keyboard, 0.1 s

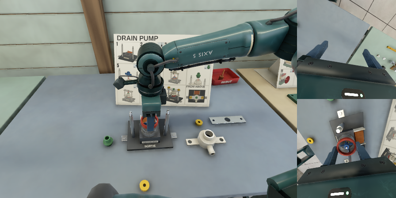R 4 362 307, -1 100 0, -7 0 100, 57. L -436 250 180, 0 100 0, -96 0 -27, 110. Base. Head -16 42. Camera 1265, 0 67 75, 100 0 0

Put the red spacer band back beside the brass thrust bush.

R> f7 x10
